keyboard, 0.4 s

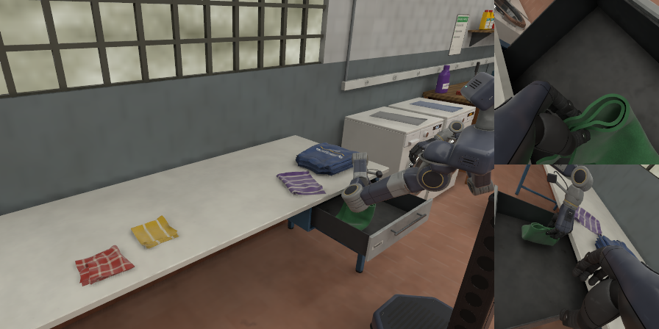R 897 679 1604, -21 98 -1, -98 -21 -5, 51, tips 14 14 125, 21 80 126, 4 80 126, -13 80 122, -27 82 109. L 584 845 1499, -24 95 -19, -75 -30 -59, 4, tips 18 -33 125, 21 -54 127, 4 -52 125, -13 -47 121, -27 -49 109. Base. Camera 1611, 0 40 92, 100 0 0

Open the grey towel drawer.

L> x4
